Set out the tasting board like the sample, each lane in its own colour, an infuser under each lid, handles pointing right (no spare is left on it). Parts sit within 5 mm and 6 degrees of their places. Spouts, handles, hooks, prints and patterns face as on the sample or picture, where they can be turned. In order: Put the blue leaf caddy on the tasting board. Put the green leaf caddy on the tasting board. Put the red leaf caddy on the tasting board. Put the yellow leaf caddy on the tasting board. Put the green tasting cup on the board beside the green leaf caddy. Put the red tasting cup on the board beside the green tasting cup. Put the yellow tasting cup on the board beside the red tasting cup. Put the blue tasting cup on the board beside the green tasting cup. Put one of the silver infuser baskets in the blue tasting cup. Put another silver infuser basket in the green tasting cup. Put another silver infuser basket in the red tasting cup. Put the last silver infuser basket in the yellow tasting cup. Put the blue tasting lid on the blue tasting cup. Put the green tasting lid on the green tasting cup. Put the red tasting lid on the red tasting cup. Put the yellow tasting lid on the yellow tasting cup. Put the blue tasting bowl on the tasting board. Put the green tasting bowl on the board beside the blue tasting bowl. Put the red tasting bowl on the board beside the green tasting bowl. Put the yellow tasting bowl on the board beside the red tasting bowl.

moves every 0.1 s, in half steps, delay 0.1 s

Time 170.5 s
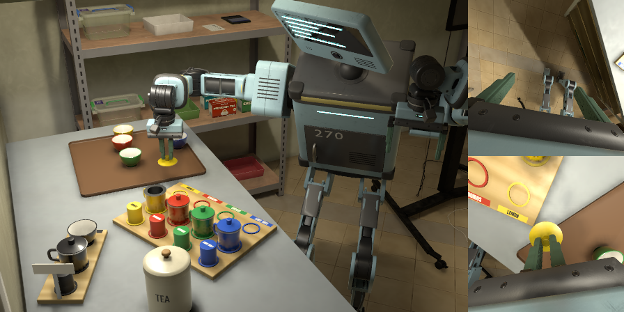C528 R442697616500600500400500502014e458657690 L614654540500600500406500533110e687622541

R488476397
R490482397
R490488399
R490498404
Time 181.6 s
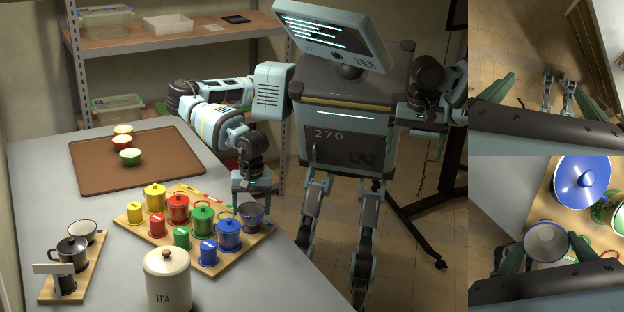C528 R510707553500600500400500501079e460641610 L614654540500600500406500533110e687623541

R500520500
R500516500
R500510500
R500506500
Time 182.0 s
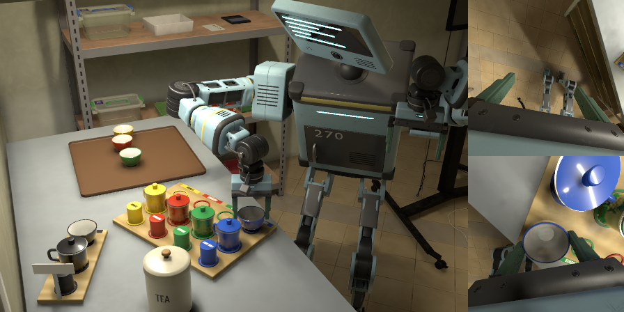C528 R510711553500600499400500501079e460643610 L614654540500600500406500533110e687623541

hold
hold
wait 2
R500500500500500500511
hold
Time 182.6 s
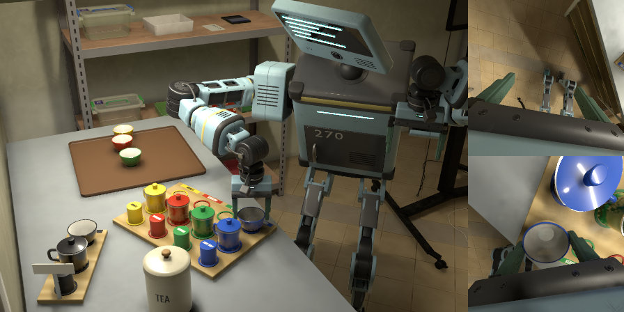C528 R510711553500600499400500501081e460643610 L614654540500600500406500533110e687623541

hold
hold
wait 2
R500480500
R498458500
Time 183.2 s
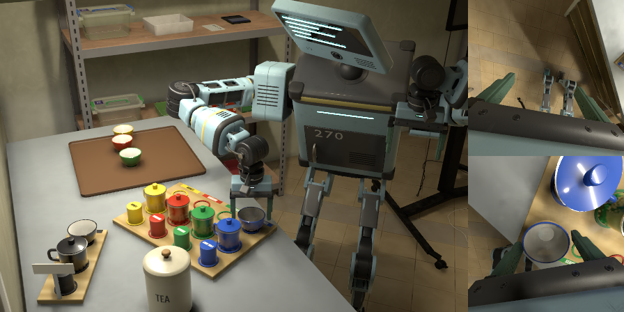C528 R510708553500600499400500501090e460642610 L614654540500600500406500533110e687623541

R491440507e494478517
R480436518e487482529
R458452542e474490557
R434476563500500502504
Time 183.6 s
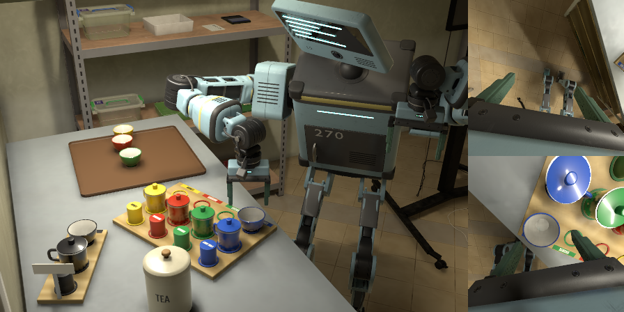C528 R503697559500600499400500501090e457638618 L614654540500600500406500533110e687622541

R423494576
R422504578
R421508576
R421508576e481534612
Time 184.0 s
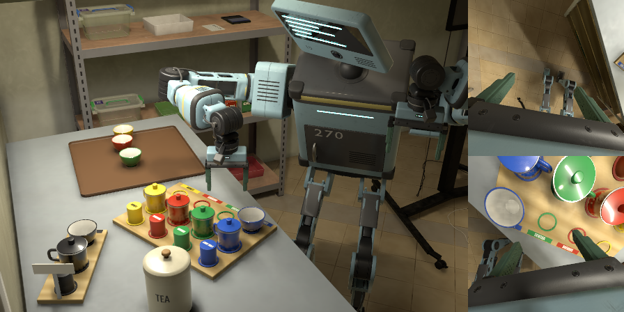C528 R488698574500600499400500501094e450641641 L614654540500600500406500533110e687622541

R421508576
R419508577
R419506577
R421506576
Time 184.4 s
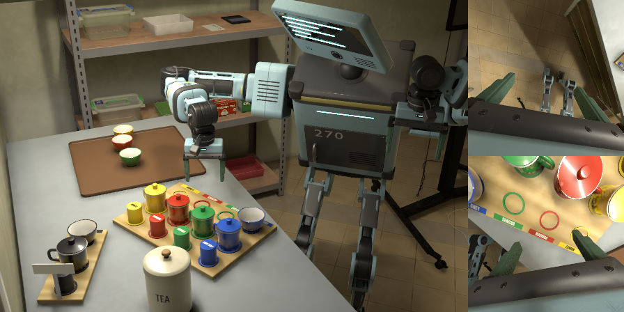C528 R469699593500600499400500501094e450648666 L614654540500600500406500533110e687622541

R421508576
R419508577
R419508577
R419506577e531522571
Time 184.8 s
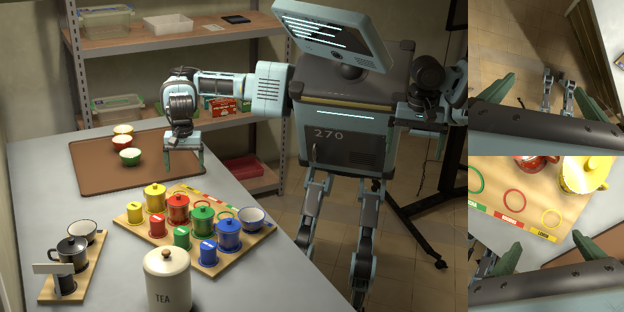C528 R454701608500600499400500501094e456655685 L614654540500600500406500533110e687622541

R421506576e533516563
R421506576502500502500
R421506576
R421508576
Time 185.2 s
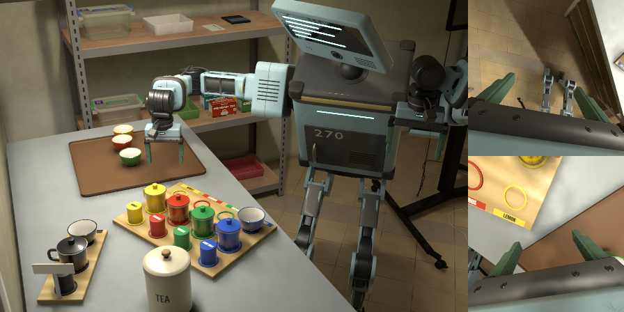C528 R435703627500600499400500501094e462659697 L614654540500600500406500533110e687622541

R419508577
R419508577e516500522
R419506577
R421506574
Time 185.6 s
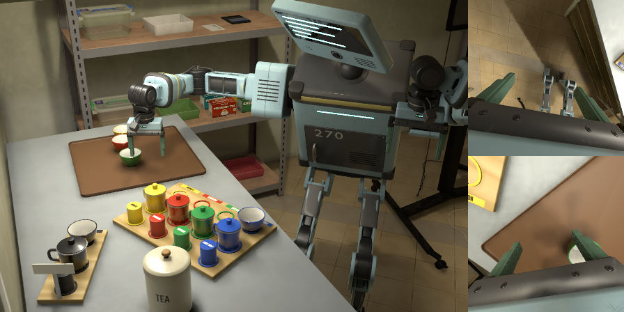C528 R418705644500600499400500501094e467660703 L614654540500600500406500533110e687622541

R427506570
R434506563
R452504545
R470502525
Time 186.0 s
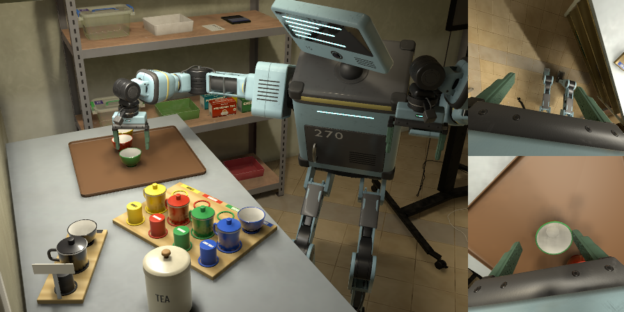C528 R407706656500600499400500501094e467661703 L614654540500600500406500533110e687622541

R487502509502500502500
R496500502
R500500500
hold
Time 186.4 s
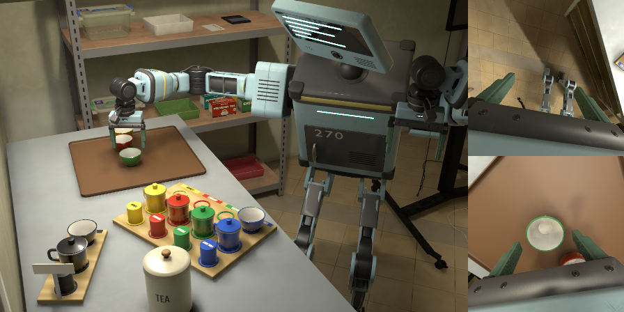C528 R405706657500600500400500501094e466660703 L614654540500600500406500533110e687622541

R500502500
R502512500
R502526500500500498500
R502534500
R500536500
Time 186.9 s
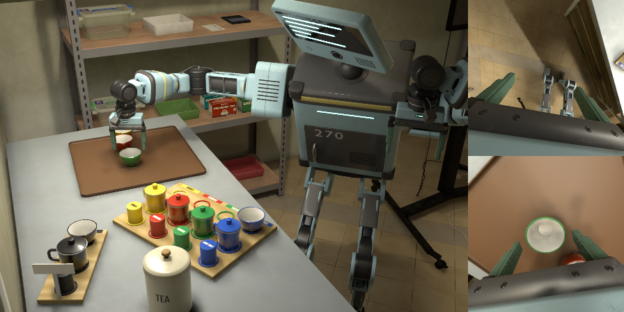C528 R405710657501600500400501501094e467661703 L614654540500600500406500533110e687622541

R500530500
R500520502e502494504
R500510502e500494502
R500502500
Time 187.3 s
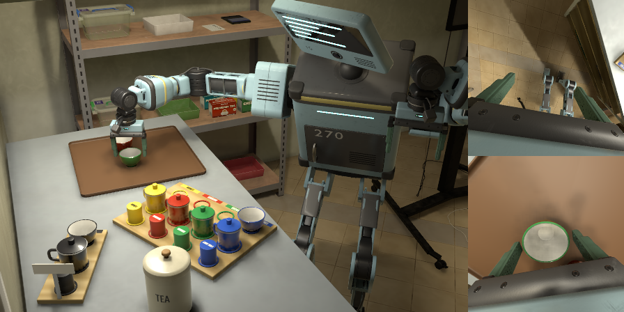C528 R405715657500600500400500501094e467661703 L614654540500600500406500533110e687622541

hold
hold
R500500500500500500479
hold
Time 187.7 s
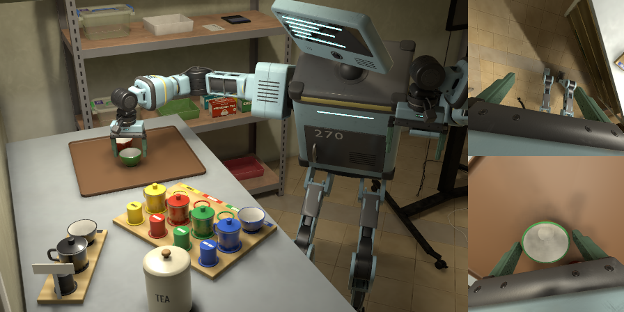C528 R405715657500600500400500501093e467661703 L614654540500600500406500533110e687622541

hold
hold
R500500500500500500493
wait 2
R502482498500500500490
